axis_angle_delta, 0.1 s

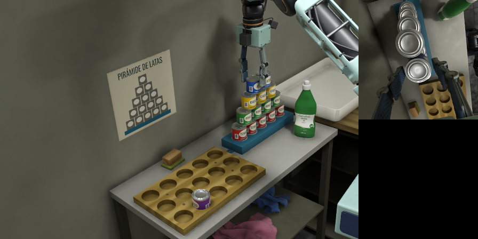R 558 -290 224, 1 0 -100, -99 12 -1, 62. Camera -126 871 795, 59 -66 -47, -78 -62 -9

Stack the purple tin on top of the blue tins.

position: 0.0 0.0 0.1; rotation: -0.80 -0.48 -0.36 0.1; gripper: 6.7
